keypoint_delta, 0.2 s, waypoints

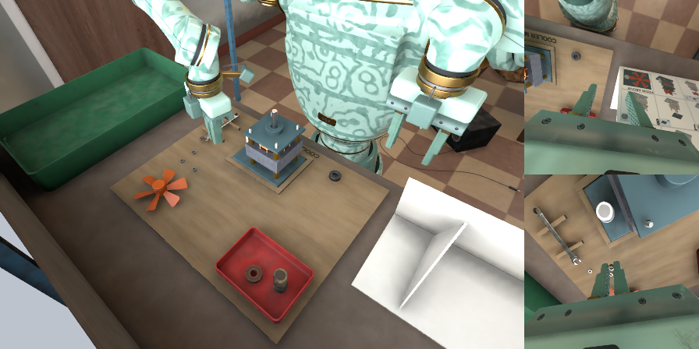R -119 457 503, 0 100 0, 56 0 -83, 9. L 234 364 359, 0 100 0, 76 0 -65, 52. Base. Camera 1375, -2 76 65, 100 3 0

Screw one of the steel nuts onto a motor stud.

R533462495506499494496499508 L500500500 B500500500
